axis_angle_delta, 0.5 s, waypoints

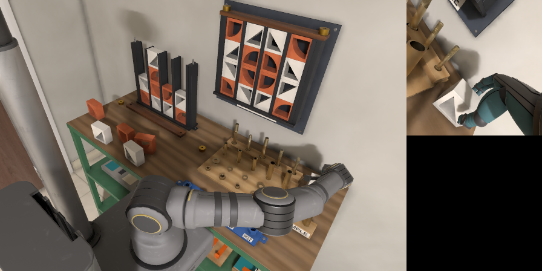R 636 -257 869, 18 -1 -98, 95 24 18, 50, tips 12 8 105, 18 71 105, 4 71 105. Base. Camera -170 -299 1599, 62 47 -63, 63 -78 4

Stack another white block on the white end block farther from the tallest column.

position: 0.0 0.0 0.1; gripper: 4.4; thumb: 0.0 0.7 0.0; index: 0.0 0.1 0.0; middle: 0.0 0.0 0.0
base: 0.0 0.0 0.0
